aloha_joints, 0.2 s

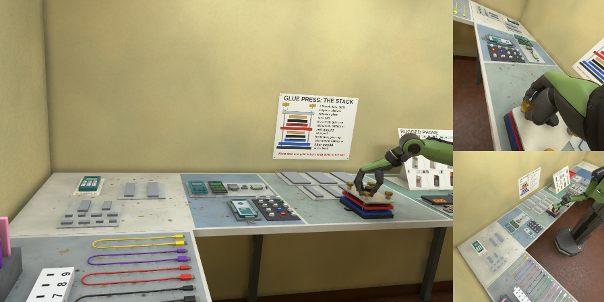R joints -21 10 120 -62 24, 376 -206 88, 4 9 -100, 96 -26 2, 15, tips 7 32 123, 23 62 125, 3 62 125, -12 58 122. Torso joints 825. Base. Camera 533 1052 478, 28 -93 -23, -95 -30 7
[-0.359, 0.175, 2.093, -1.080, 0.414, 0.16, 0.007, 0.032, 0.123, 0.023, 0.062, 0.125, 0.003, 0.062, 0.125, -0.012, 0.058, 0.122, 0.825, 0.000, 0.000, 0.000]

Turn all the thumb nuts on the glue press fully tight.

[-0.359, 0.176, 2.096, -1.080, 0.489, 0.00, 0.024, 0.068, 0.105, 0.020, 0.041, 0.116, 0.004, 0.051, 0.120, -0.012, 0.059, 0.122, 0.825, 0.000, 0.000, 0.000]
